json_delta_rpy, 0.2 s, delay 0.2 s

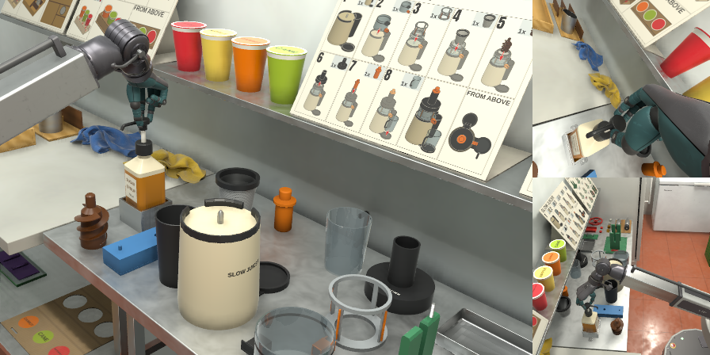R 807 -103 256, 1 0 -100, 90 43 1, 22, tips 15 29 121, 25 66 123, 5 66 122, -8 29 64, -17 31 56. Base. Camera -112 -1040 711, 77 49 -41, 56 -83 6

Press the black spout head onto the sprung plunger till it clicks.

{"arm": {"grip": 0.07}}
